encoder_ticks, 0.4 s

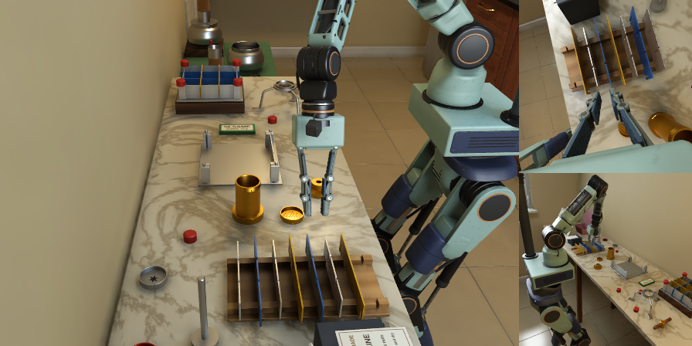R joints 5 42 47 109 -26 31 -38, 431 336 114, 0 34 -94, 100 0 0, 22. Torso joints 387. Base. Camera 611 1157 704, -6 -85 -53, -100 7 1
2108,2530,2587,3285,1756,2401,1616,22,387,0,0,2048

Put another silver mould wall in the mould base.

1935,2572,2534,3179,1747,2413,1713,22,387,0,0,2048
